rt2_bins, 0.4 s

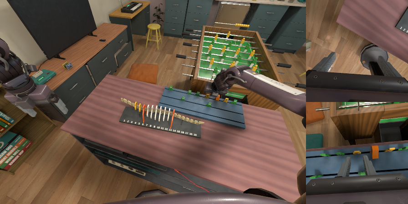R 645 -430 106, 48 -22 -85, -41 -91 0, 32. L 471 366 266, 0 0 -100, 0 -100 0, 110. Base. Head -7 50. Camera 133 -9 677, 64 -7 -77, -11 -99 0

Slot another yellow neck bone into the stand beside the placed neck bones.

0 145 121 98 128 128 128 181 128 128 128 128 128 128 0 128 128 128 128 128
